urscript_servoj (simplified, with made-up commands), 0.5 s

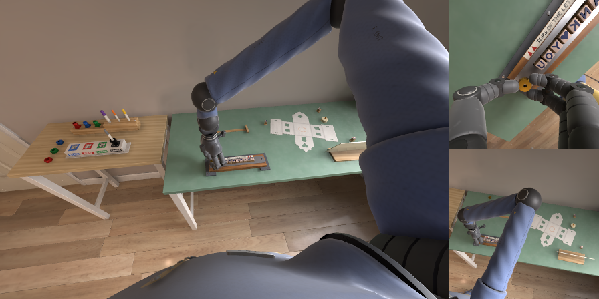R joints 106 18 -123 121 -58 -1 -24, 586 -15 843, 0 0 -100, -84 -54 0, 14, tips 0 -20 158, 15 17 160, -15 16 160. Torso joints 694. Base. Camera 132 -14 1503, 62 -8 -78, -14 -99 0
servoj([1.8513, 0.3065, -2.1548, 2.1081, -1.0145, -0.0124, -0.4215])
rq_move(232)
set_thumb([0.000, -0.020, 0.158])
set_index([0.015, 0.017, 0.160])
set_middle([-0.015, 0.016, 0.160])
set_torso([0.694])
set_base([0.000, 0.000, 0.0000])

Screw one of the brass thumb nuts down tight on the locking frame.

servoj([1.8405, 0.3026, -2.1576, 2.1087, -1.0127, -0.0248, -0.4179])
rq_move(255)
set_thumb([0.000, -0.016, 0.156])
set_index([0.015, 0.013, 0.158])
set_middle([-0.015, 0.013, 0.159])
set_base([0.000, 0.000, -0.0006])
